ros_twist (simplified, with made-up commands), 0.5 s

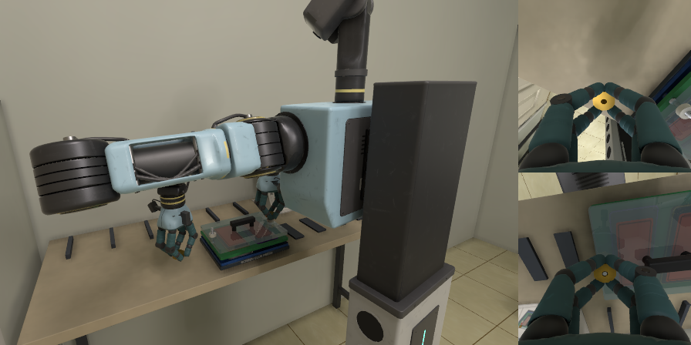R 326 4 889, 1 0 -100, 24 97 0, 0, tips 19 -6 130, 19 8 131, -19 9 131, -19 -8 130. L 319 316 865, 1 0 -100, 38 -92 0, 0, tips 19 7 130, 19 -8 130, -19 -11 131, -19 12 130. Base. Camera -348 529 1267, 78 -56 -27, -59 -81 -1

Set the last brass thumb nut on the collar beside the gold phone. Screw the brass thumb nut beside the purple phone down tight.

right_twist: {linear: {x: 0.000, y: 0.000, z: 0.000}, angular: {x: 0.00, y: 0.00, z: 0.00}}
right_gripper: {position: 0.000}
right_thumb: {thumb_x: 0.000, thumb_y: 0.000, thumb_z: 0.000}
right_index: {index_x: 0.000, index_y: 0.000, index_z: 0.000}
right_middle: {middle_x: 0.000, middle_y: 0.000, middle_z: 0.000}
right_ring: {ring_x: 0.000, ring_y: 0.000, ring_z: 0.000}
left_twist: {linear: {x: 0.045, y: -0.157, z: 0.075}, angular: {x: 0.00, y: 0.00, z: 0.00}}
left_gripper: {position: 0.000}
left_thumb: {thumb_x: 0.000, thumb_y: 0.000, thumb_z: 0.000}
left_index: {index_x: 0.000, index_y: 0.000, index_z: 0.000}
left_middle: {middle_x: 0.000, middle_y: 0.000, middle_z: 0.000}
left_ring: {ring_x: 0.000, ring_y: 0.000, ring_z: 0.000}
cmd_vel: {linear: {x: 0.000, y: 0.000}, angular: {z: 0.000}}
